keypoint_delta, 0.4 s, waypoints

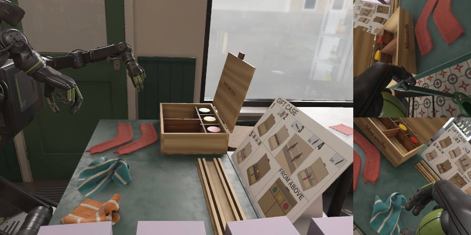R -330 296 751, -1 100 1, 94 0 33, 28, tips 15 25 124, 24 69 125, 6 69 125, -10 40 66, -22 39 59. L -197 409 1393, 23 97 12, -45 0 89, 63, tips 15 -8 125, 24 -86 126, 6 -86 125, -10 -40 66, -21 -39 59. Base. Camera 1347, 1 38 92, 100 -4 0

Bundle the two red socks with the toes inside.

R505504505486501494513501506t500492500i500508500m500508500r500500500l500500499 L502500493505500489493500511t500492500i500509500m500505500r500500500l500500499 B500500500
